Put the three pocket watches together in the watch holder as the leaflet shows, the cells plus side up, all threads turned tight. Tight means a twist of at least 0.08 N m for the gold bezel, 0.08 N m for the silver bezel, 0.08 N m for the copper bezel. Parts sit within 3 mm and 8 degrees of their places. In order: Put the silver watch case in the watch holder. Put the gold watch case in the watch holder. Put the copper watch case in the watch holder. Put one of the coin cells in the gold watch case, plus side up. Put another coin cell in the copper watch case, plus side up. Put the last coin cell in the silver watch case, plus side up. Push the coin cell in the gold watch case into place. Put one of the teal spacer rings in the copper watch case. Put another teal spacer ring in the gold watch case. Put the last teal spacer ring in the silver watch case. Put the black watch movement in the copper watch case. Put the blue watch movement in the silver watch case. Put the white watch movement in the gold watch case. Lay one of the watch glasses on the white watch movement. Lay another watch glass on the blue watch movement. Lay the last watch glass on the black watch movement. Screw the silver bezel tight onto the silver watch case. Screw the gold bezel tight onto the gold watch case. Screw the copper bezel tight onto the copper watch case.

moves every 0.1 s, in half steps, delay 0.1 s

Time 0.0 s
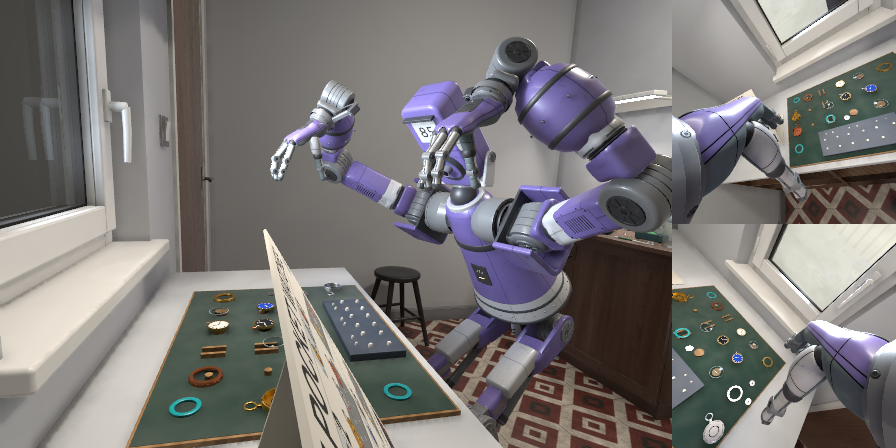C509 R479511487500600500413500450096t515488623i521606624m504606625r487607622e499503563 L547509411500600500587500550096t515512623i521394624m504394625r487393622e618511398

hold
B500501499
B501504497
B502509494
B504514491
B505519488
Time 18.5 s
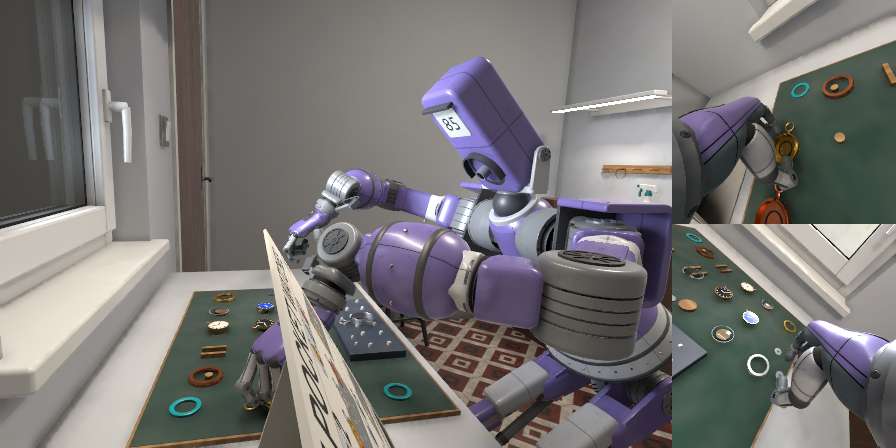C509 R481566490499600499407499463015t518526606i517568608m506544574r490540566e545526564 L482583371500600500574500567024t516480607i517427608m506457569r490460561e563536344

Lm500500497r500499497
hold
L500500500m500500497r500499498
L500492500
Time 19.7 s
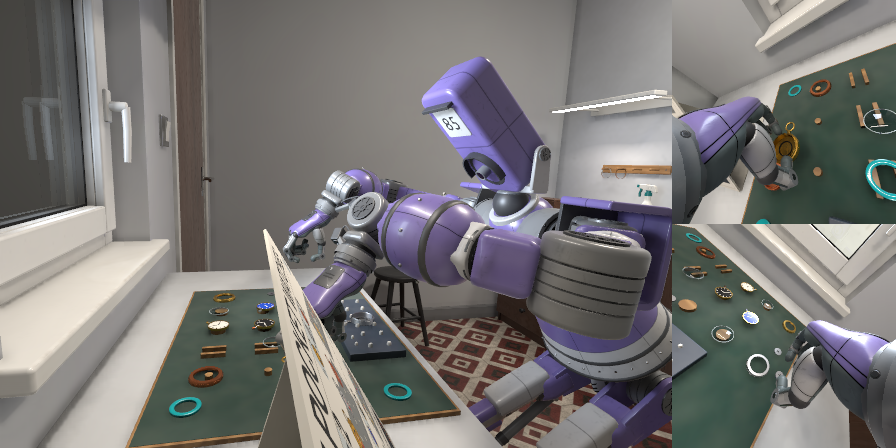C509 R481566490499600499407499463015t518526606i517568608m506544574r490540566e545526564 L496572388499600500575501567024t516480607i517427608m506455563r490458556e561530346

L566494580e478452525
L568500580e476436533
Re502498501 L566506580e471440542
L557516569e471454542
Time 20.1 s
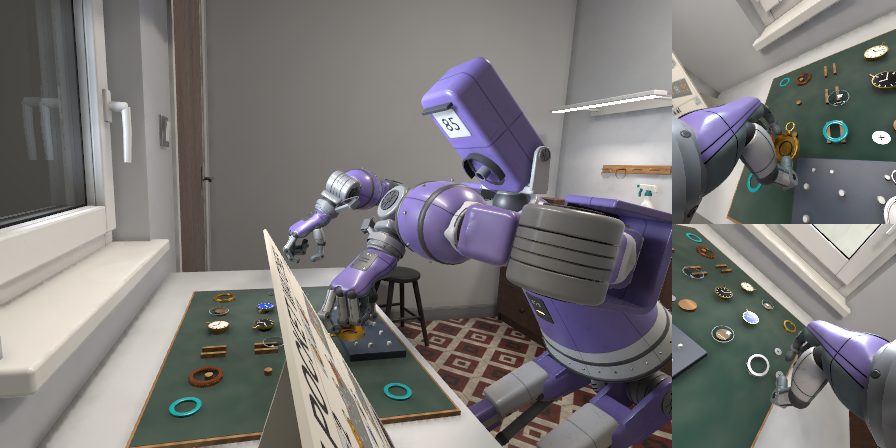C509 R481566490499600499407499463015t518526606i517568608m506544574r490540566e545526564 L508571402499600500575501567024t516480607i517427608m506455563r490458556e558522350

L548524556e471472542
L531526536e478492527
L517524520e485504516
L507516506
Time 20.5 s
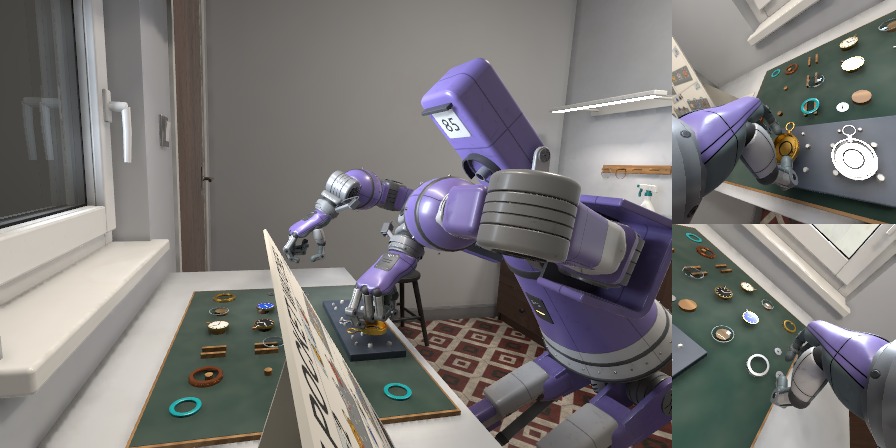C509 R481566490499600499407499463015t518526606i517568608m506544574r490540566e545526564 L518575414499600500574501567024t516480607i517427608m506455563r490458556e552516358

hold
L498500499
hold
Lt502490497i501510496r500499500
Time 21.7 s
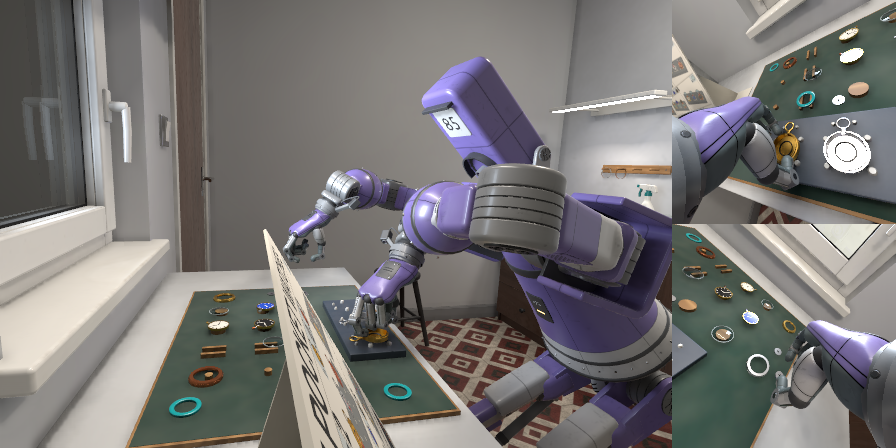C509 R481566490499600499407499463015t518526606i517568608m506544574r490540566e545526564 L519579415500600500572500569024t517480607i517427608m506455563r490457556e551515360

Lt499500500i500501500
Lt500501500i500499500
Lt500502500i500498500
Lt500503500i500497500
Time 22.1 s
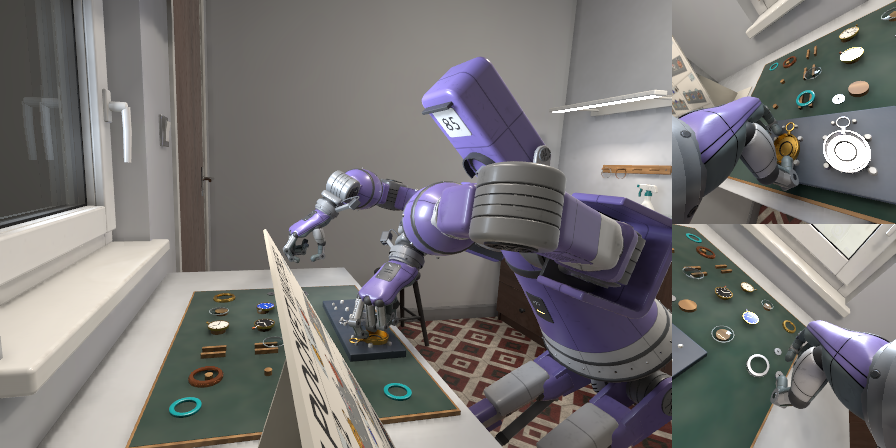C509 R481566490499600499407499463015t518526606i517569608m506544574r490540566e545526564 L519579415500600500572500569025t517481607i516426608m506455563r490457556e551514360

Lt499503500i499496500m500501505r500502504
Lm500502507r500501505
Lm500501509r500501505
L500498500t500502501i500498501m500500506r500501505
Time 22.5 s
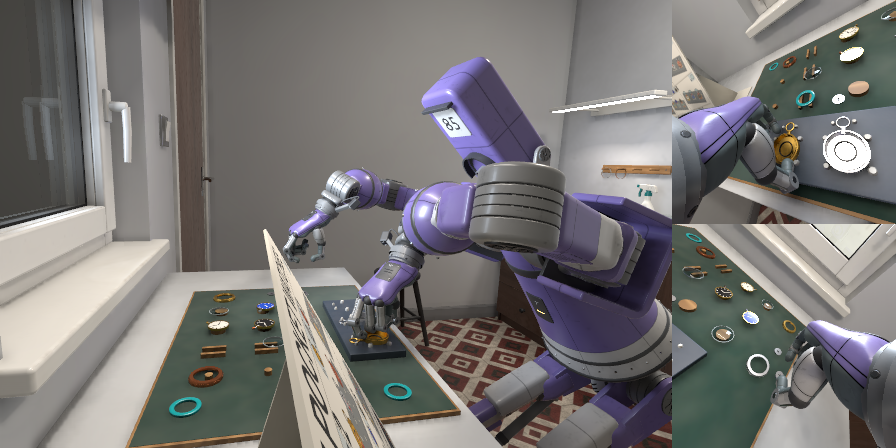C509 R481566490499600499407499463015t518526606i517569608m506544574r490540566e545526564 L519579415500600500572500569029t516484607i516422608m506457570r490458561e551514360

L500496500t500502501m500499504r500501504
Lr500501504
hold
Lm500500501
hold
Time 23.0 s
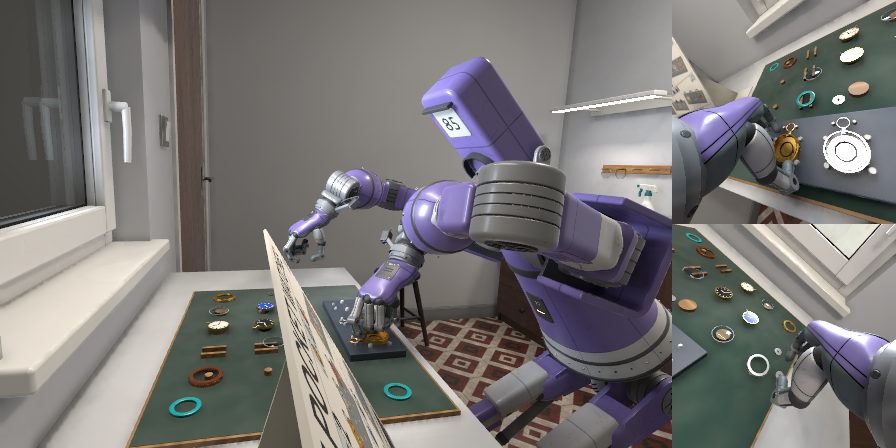C509 R481566490499600499407499463015t518526606i517568608m506544574r490540566e545526564 L519579415500600500572500569032t516486608i516421609m506456574r490460566e551514360

hold
L496480491
L490464476500506500500t499500501i499499501
L481462451500522500500
L473474428500538500500
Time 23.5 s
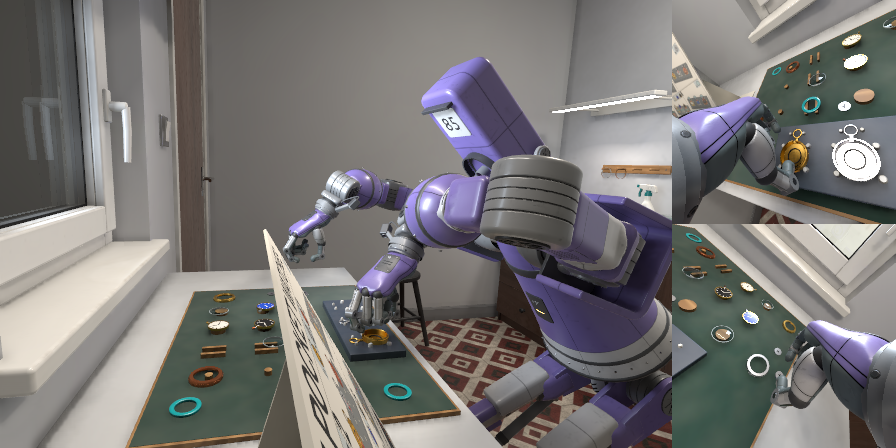C509 R481566490499600499407499463015t518526606i517569608m506544574r490540566e545526564 L517574412500600500575500567033t516486608i515420610m506457574r490460566e553513358

L467484413500552500500
L465494411500562500500
L465502411500568500500e610540428
L467508413500568500500e599538445
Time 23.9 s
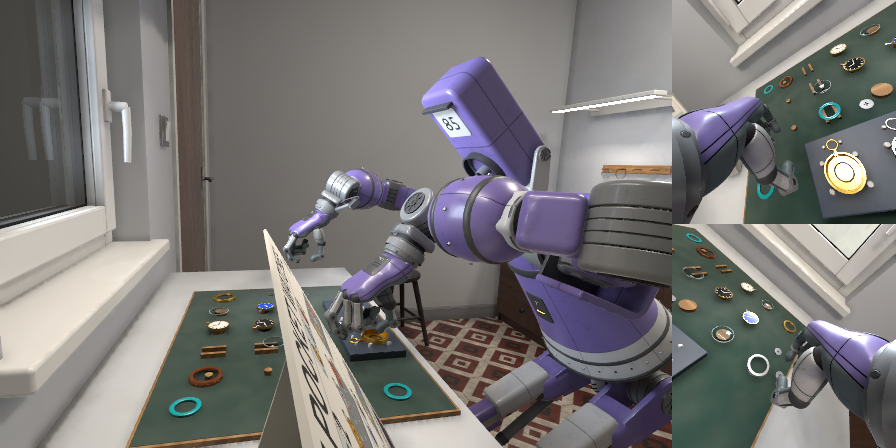C509 R481566490499600499407499463015t518526606i517569608m506544574r490540566e545526564 L511571394501600500594499534033t515486609i515420610m506457574r490460566e572518341

L469512420500566500500e580534463
L471516427500564500500
L478518448499550502500
L487518467499534502500
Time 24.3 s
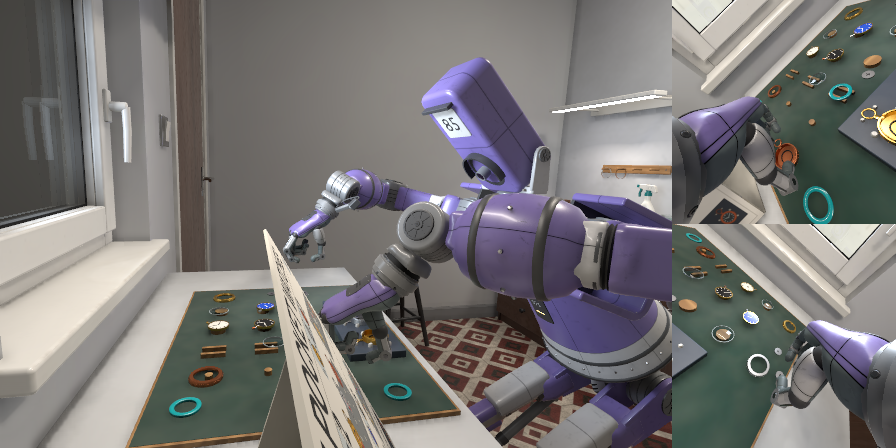C509 R481566490499600499407499463015t518526606i517569608m506544574r490540566e545526564 L504574377501600500599499485033t515486609i515420610m506457574r490460566e590526332

L494514484499518502500
hold
hold
hold
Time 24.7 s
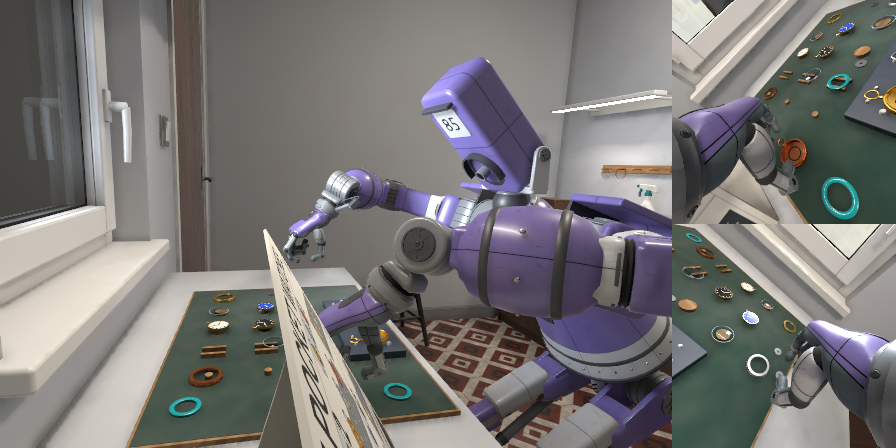C509 R481566490499600499407499463015t518526606i517568608m506544574r490540566e545526564 L503576375500600500597500478033t515486609i515420610m506457574r490460566e591527331

L501518502
L502536501500502500500
L500536500
L500526500
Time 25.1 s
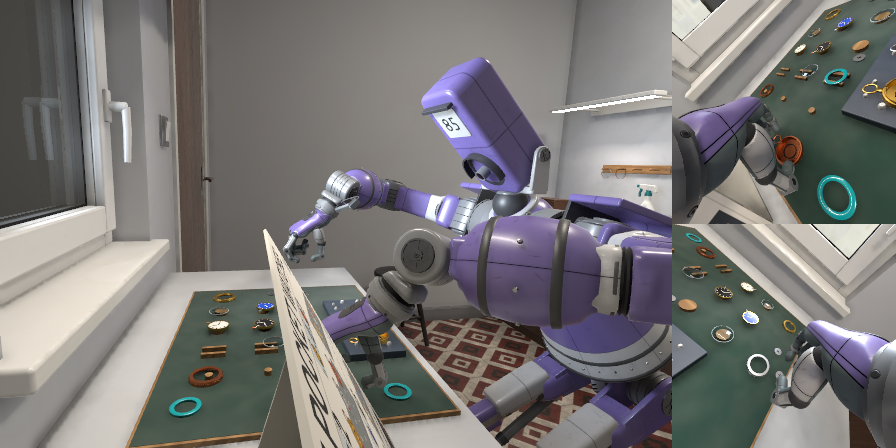C509 R481566490499600499407499463015t518526606i517569608m506544574r490540566e545526564 L503581375500600500597500477033t515486609i515420610m506457574r490460566e591528331

L500512500
hold
hold
L500500500t501495498i501505498
L500502500
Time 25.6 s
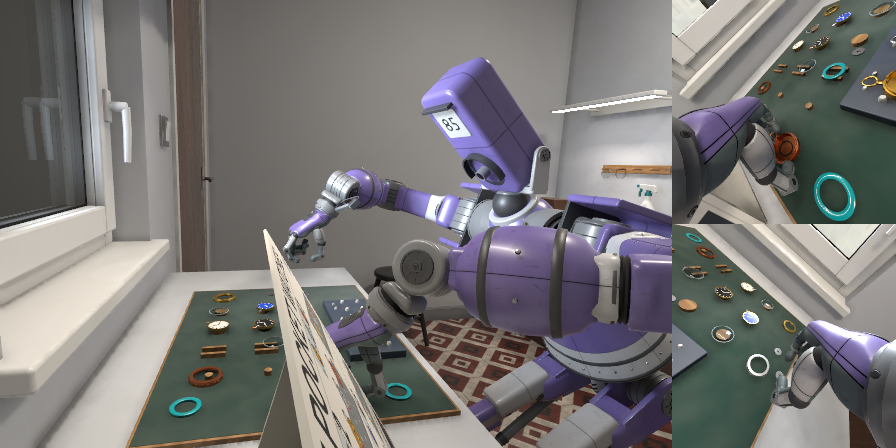C509 R481566490499600499407499463015t518526606i517569608m506544574r490540566e545526564 L503583375500600500597500477033t515486609i515420610m506457574r490460566e591529331

Lt501496498i501504498
Lt500497499i500503499
Lt501496500i501505500
Lt500499499i500502499
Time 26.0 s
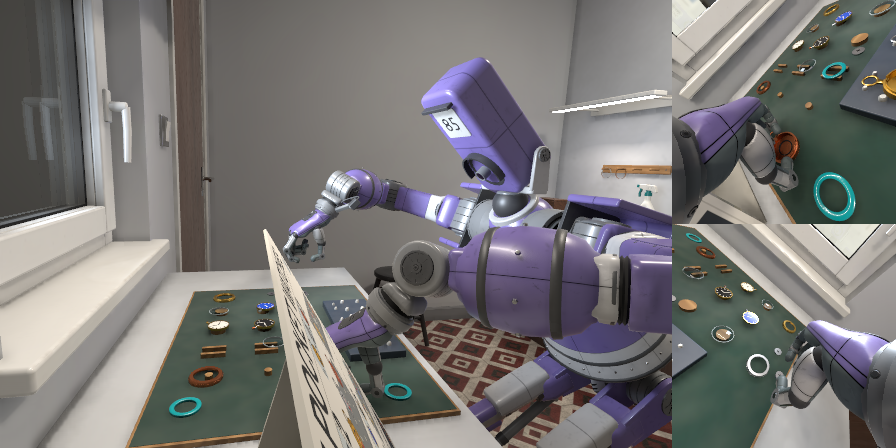C509 R481566490499600499407499463015t518526606i517569608m506544574r490540566e545526564 L503583375500600500597500477026t516481607i516425608m506457574r490460566e591529331

Lt500495499i501506498m500500498r500500498
Lt500491498i501509497m500500497r500500497
Lt500490498i501510497m500500497r500500497
Lt501489497m500500497r500500497
Lm500500497r500500497
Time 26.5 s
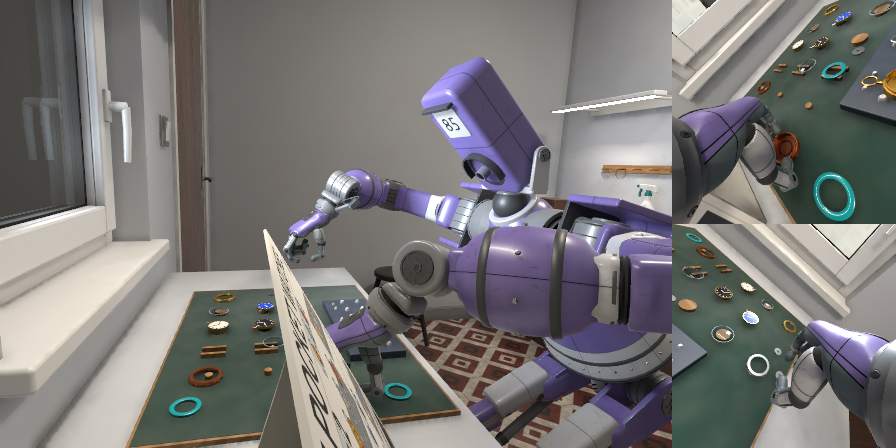C509 R481566490499600499407499463015t518526606i517569608m506544574r490540566e545526564 L503583375500600500597500477026t516482607i516425608m506456571r490459563e591529331

Lm500500497r500500497
Li502511496m500500497r500500497
hold
Lm500500497r500499497
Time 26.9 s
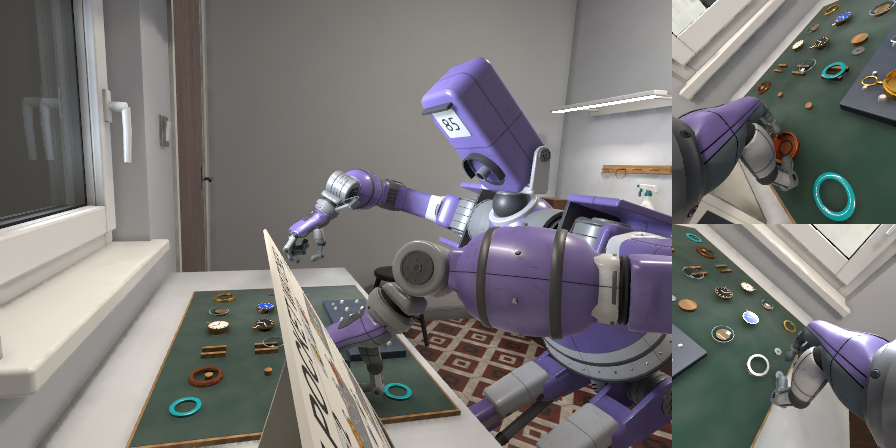C509 R481566490499600499407499463015t518526606i517569608m506544574r490540566e545526564 L503583375500600500597500477025t516481607i516425608m506456567r490459559e591529331

L500496500
L499486502m500500497
L500472515m500499498r500499499
L503460540
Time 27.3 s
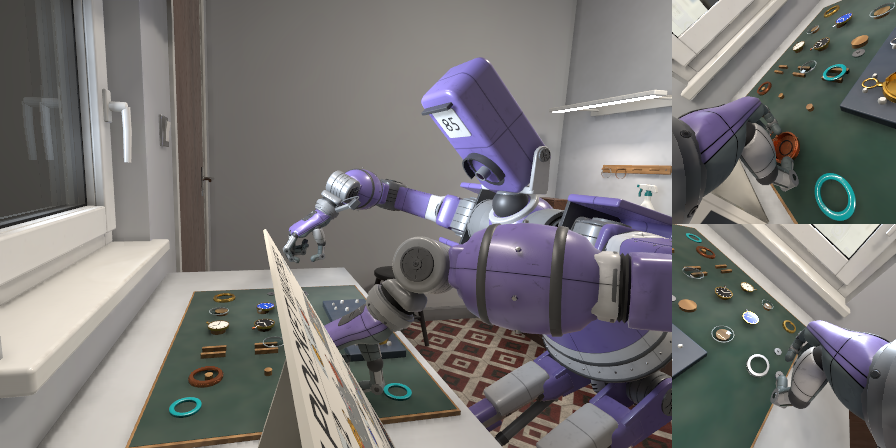C509 R481566490499600499407499463015t518526606i517569608m506544574r490540566e545526564 L503580376500600500597500477026t517481607i516425608m506456564r490458557e591529331

L506458566e471474513
L507462590e457464519
L508470600
L511478605501500498500
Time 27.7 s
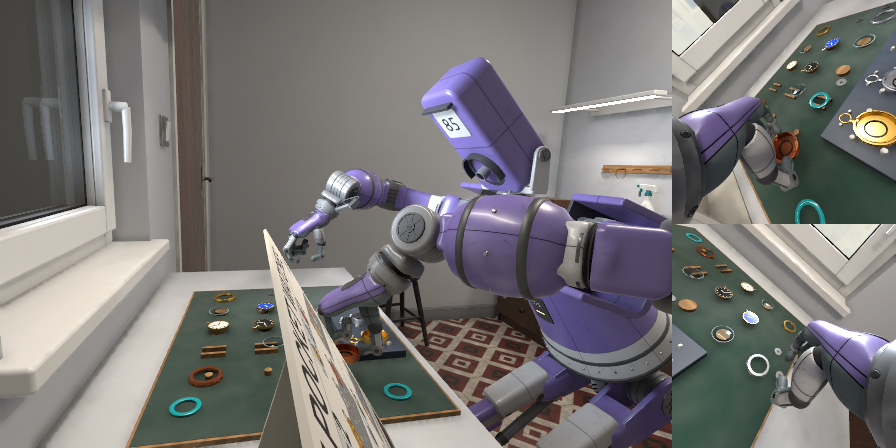C509 R481566490499600499407499463015t518526606i517569608m506544574r490540566e545526564 L504573390500600500597500477026t517481607i516425608m506455563r490458556e586524333

L509484605
L511488607
L510490609e427470552
L509494605e429468559
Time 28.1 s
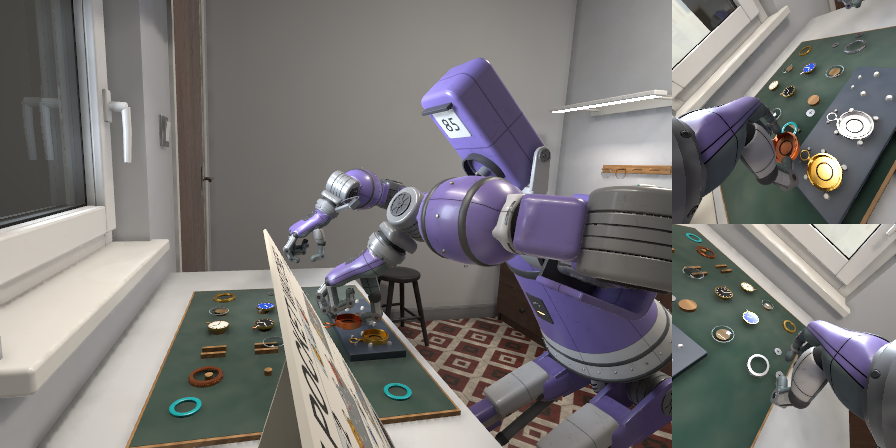C509 R481566490499600499407499463015t518526606i517569608m506544574r490540566e544526564 L507570412500600500597500477026t517481607i516425608m506455563r490458556e572519341

L509496605e429470567
L511500607e428476575
L509504607e430482582
L509510605e435488589
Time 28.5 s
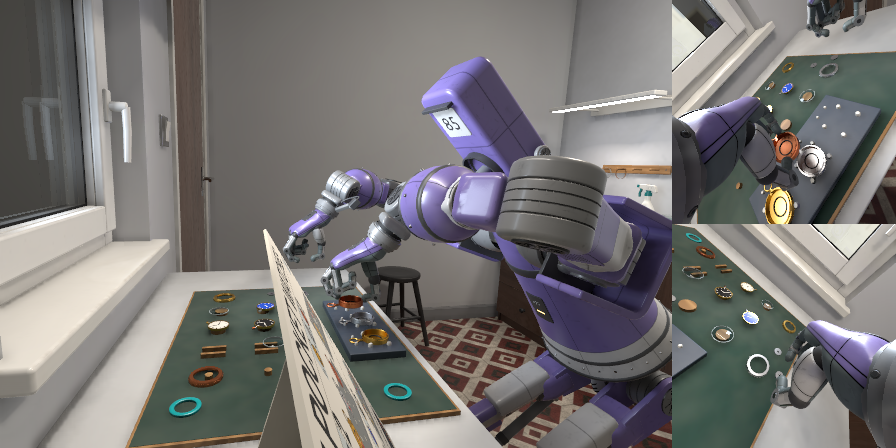C509 R481566490499600499407499463015t518526606i517569608m506544574r490540566e545526564 L509570434500600500597500477026t517481607i516425608m506455563r490458556e557513354

L508516600
L507522583
L507526562
L504528537
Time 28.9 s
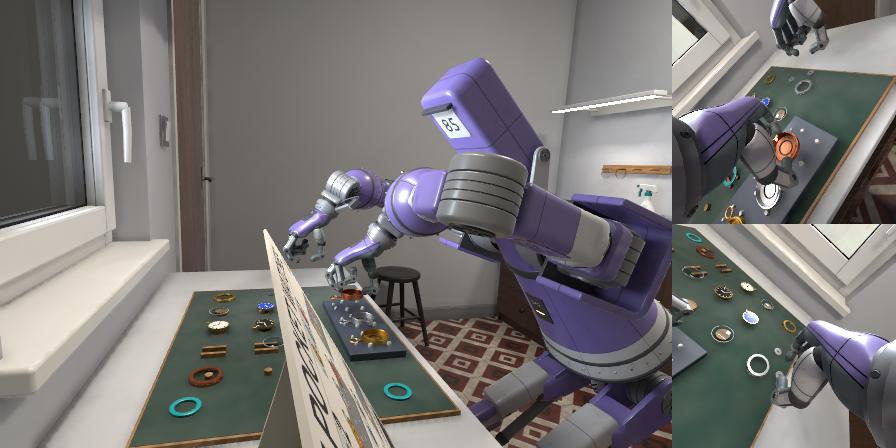C509 R481566490499600499407499463015t518526606i517569608m506544574r490540566e545527564 L510574455501600500597499477026t517481607i516425608m506455563r490458556e543512374

L502520513
L501512504
L500502500
hold
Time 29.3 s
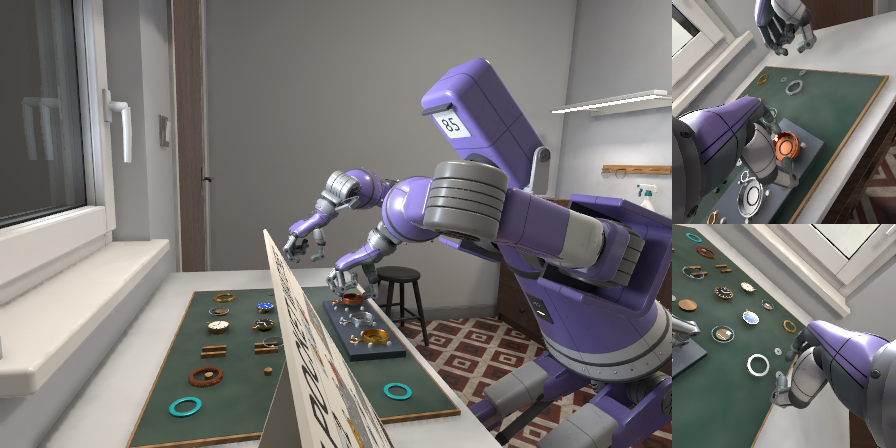C509 R481566490499600499407499463015t518526606i517569608m506544574r490540566e545527564 L511577457500600500597500477026t517481607i516425608m506455563r490458556e541514376

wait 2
L499500498500502500500
L497502495
L497504495
L499506498
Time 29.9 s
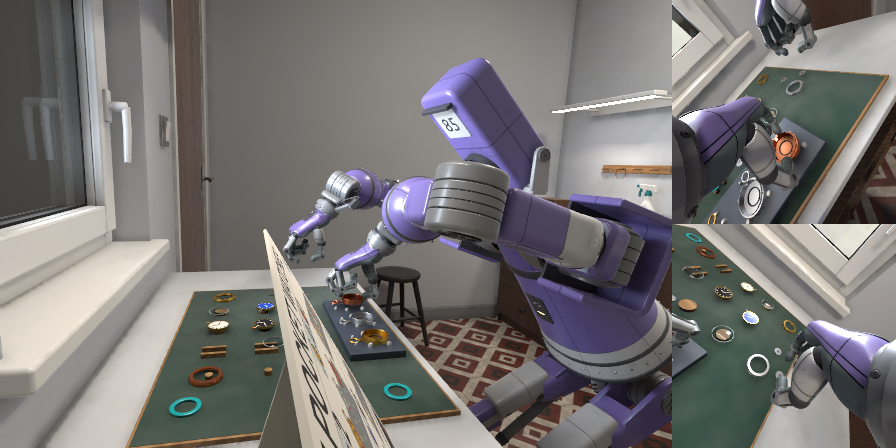C509 R481566490499600499407499463015t518526606i517569608m506544574r490540566e545527564 L510577456500600500597500476026t517481607i516425608m506455563r490458556e542515375

L500506500
L500508500
L500508500
L500506500t500492498i501508497r500499500
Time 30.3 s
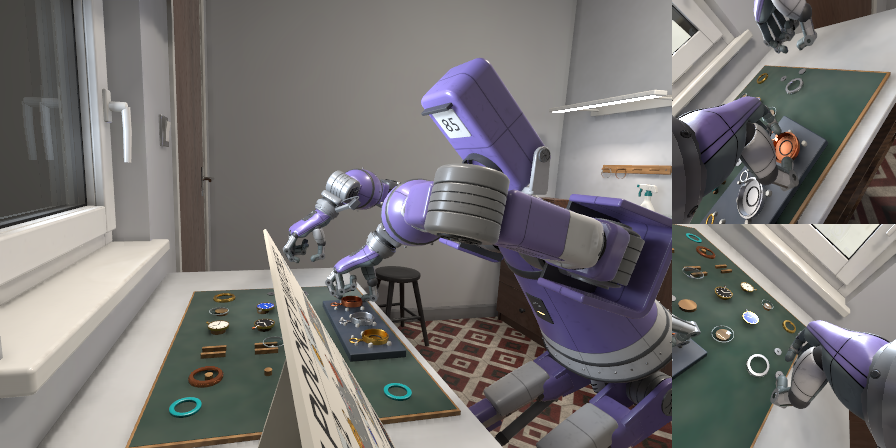C509 R481566490499600499407499463015t518526606i517569608m506544574r490540566e545527564 L510579456500600500597500476026t517481607i516425608m506455563r490458556e542515375

Lt500497499i500503499r500499500e501492502
Lt500501500i500499500r500501500
Lt499501500i500498500r500501500
Lt499502501i500497500
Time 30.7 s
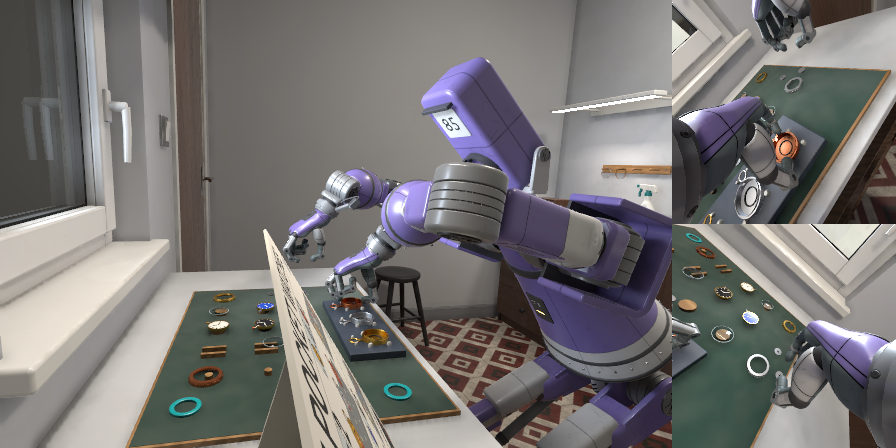C509 R481566490499600499407499463015t518526606i517569608m506544574r490540566e545526564 L510579456500600500597500476026t516481607i516425608m506455563r490458556e542515376

Lt500502500m500501504r500501504
Lm500501507r500501505
Lm500501507r500501505
Lt499502501i499499501m500500506r500501506
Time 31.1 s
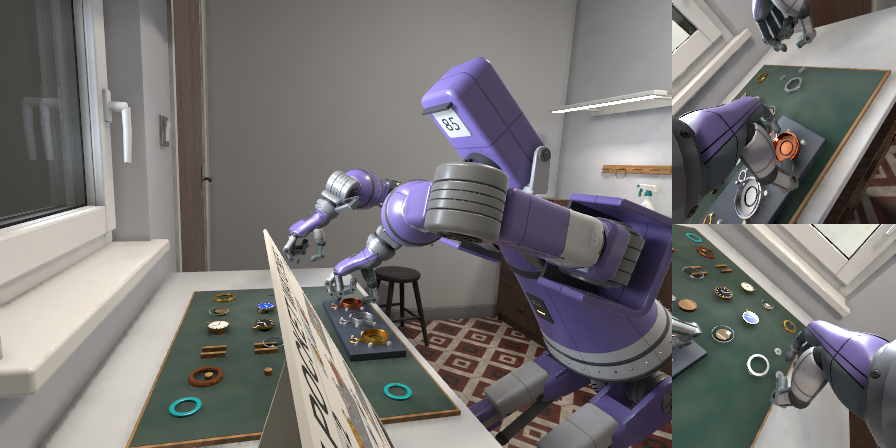C509 R481566490499600499407499463015t518526606i517569608m506544574r490540566e545526564 L510579456500600500597500476029t516483607i516422608m506456567r490459559e542515376

L500498500m500500504
hold
Lr500500501
Lm500500501r500500501
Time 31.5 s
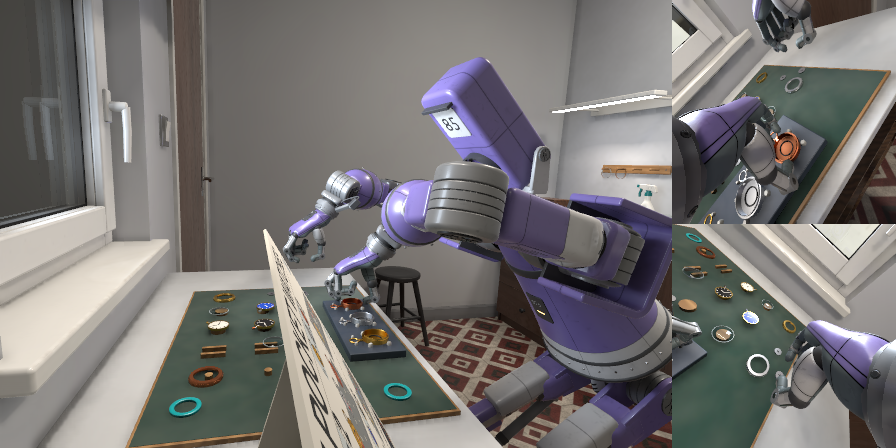C509 R481566490499600499407499463015t518526606i517569608m506544574r490540566e545526564 L510579456500600500597500476031t515485608i516421609m506457574r490460566e542514376

hold
L500498500
L499496498t501498498i501502498
L494482492499498502500t501492498i501508498
L489470482499492502500t501495500i500501500
L480470469500474500500t500496499i500504499m500500499r500500499
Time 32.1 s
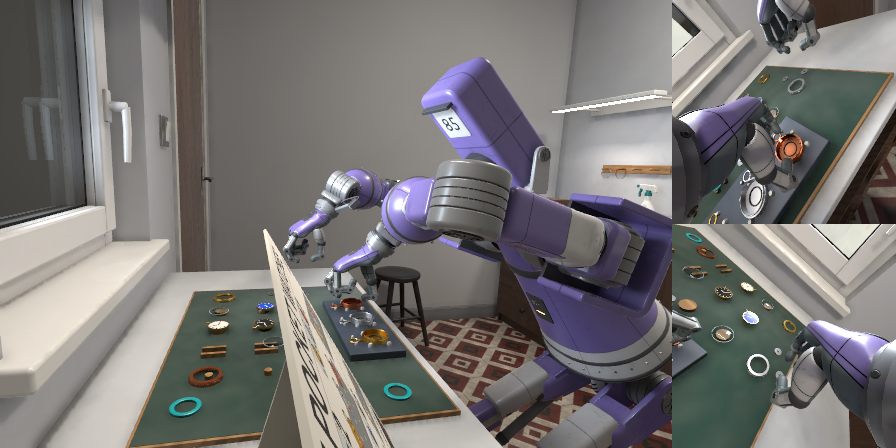C509 R481566490499600499407499463015t518526606i517569608m506544574r490540566e545526564 L509577455500600500597500477024t516481607i516426607m506457574r490460566e542514375

L471480456501452498500t501498500i501504500m500499500r499500500
L465490448500436500500r500500501e501484513
L465498448498430499500t500498500i500504501m500500501r500500501
L464502450498428499500
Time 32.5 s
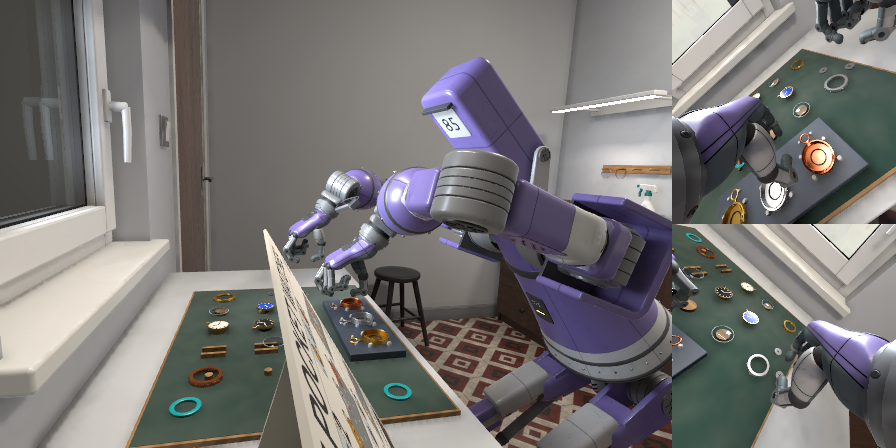C509 R481566490499600499407499463015t518526606i517568608m506544574r490540566e545527564 L502573444500600500598500518019t517477607i517430608m506456574r490460567e543510376

L465506448500426500500t500500499i500502499r500500499
L466510451499426502500t501496499i501505498m500500498r500500498e487502530
L470512454498426501500t500499500i500501500m500500499r500500499
L475514464498428499500t500498500i500503500m500500499
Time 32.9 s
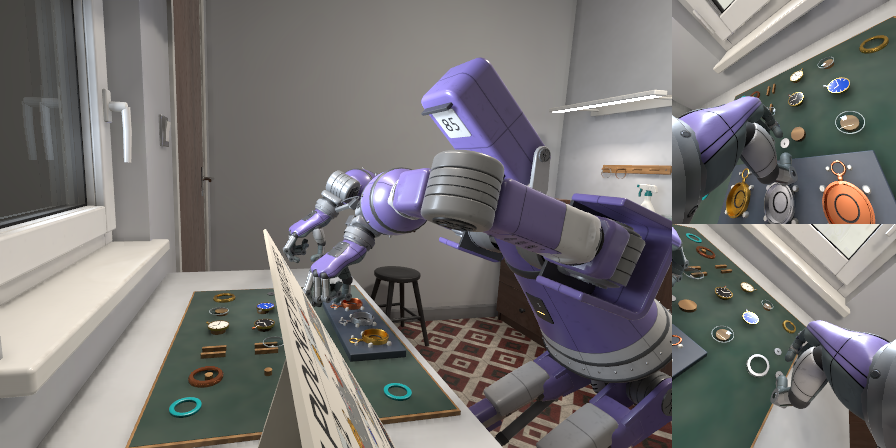C509 R481566490499600499407499463015t518526606i517569608m506544574r490540566e545526564 L496574435500600501579500561015t517475606i517434607m506456574r490460565e541511379

L480516469500430500500t500500501i500498501m500500501r500500501
L485516479500444500500
L493514488498460499500
L497510495498480499500e496502515
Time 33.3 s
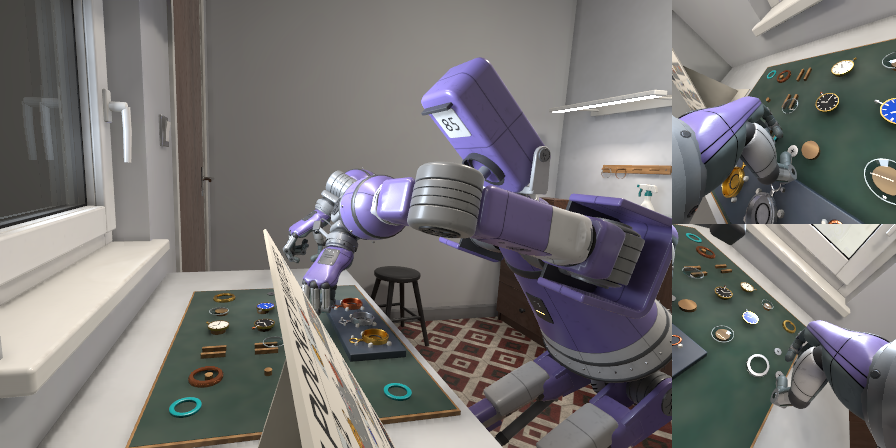C509 R481566490499600499407499463015t518526606i517569608m506544574r490540566e545526564 L492577429500600501545499589015t517474607i517432608m506456574r490460566e538515386

hold
L500500500499500502500
hold
L500500500500500500500
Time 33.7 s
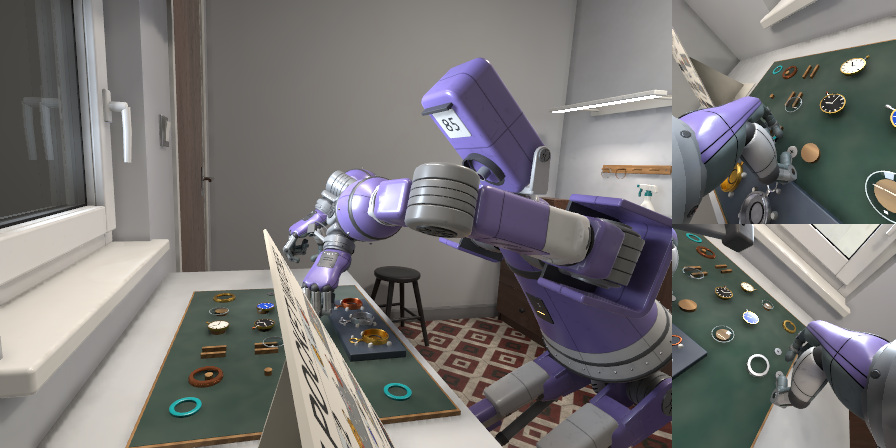C509 R481566490499600499407499463015t518526606i517569608m506544574r490540566e545526564 L492578429500600500539500592015t517474607i517432608m506456574r490460566e537515388

L500502500
L500518500
L500534500
L499534502
L498524499
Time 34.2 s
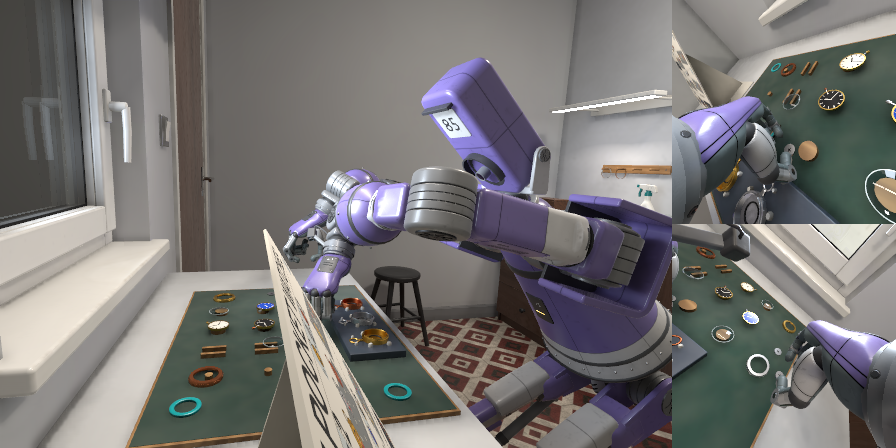C509 R481566490499600499407499463015t518526606i517569608m506544574r490540566e545526564 L492582429500600500539500592015t517474607i517432608m506456574r490460566e537517388

L500514500
hold
L500500500
Lt500497500i500503500
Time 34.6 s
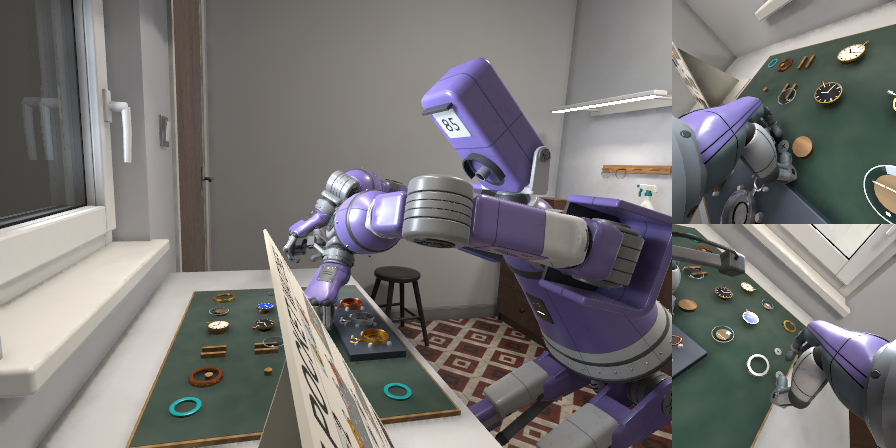C509 R481566490499600499407499463015t518526606i517569608m506544574r490540566e545526564 L492585429500600500539500592015t517474607i517432608m506456574r490460566e536519388

Lt500495500i500505500
L500500500i500505500
Li501505500
Lt501498500i501505500
Li501505500
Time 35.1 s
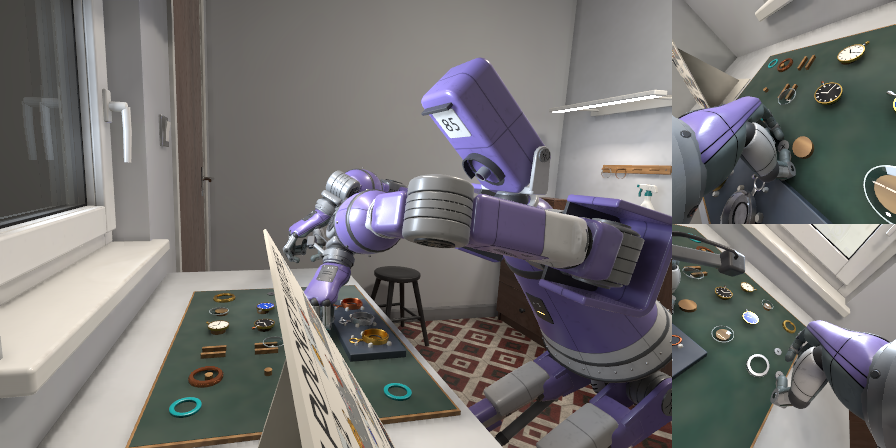C509 R481566490499600499407499463015t518526606i517569608m506544574r490540566e545526564 L492585429500600500539500592008t517470607i518437608m506456574r490460566e536519388

Lt500501499i500501499
Lt500499498i500502498m500500499r500500499
Lt500496497i500504497m500500497r500500497
Lt501494498i501505498
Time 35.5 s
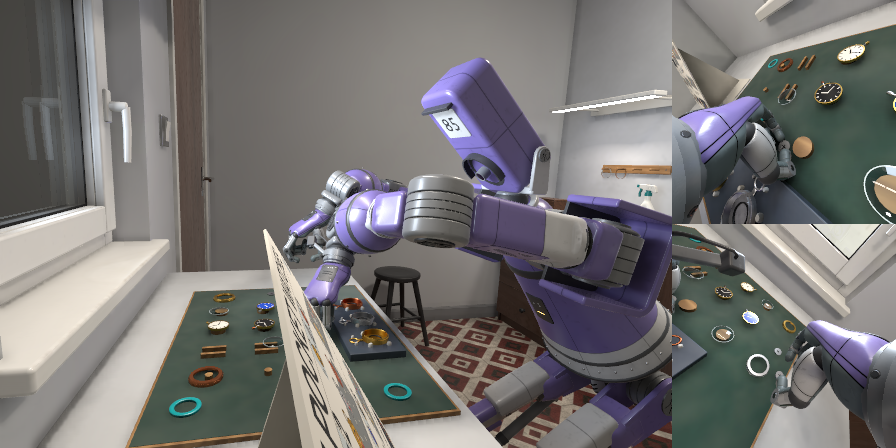C509 R481566490499600499407499463015t518526606i517569608m506544574r490540566e545526564 L492585429500600500539500592007t518470606i518440607m506456574r490460566e536519388

Lt500495498m500500497r500500497
Lt500495497i501507497m500500497r500500497
Lm500500497
Lm500500497r500500497
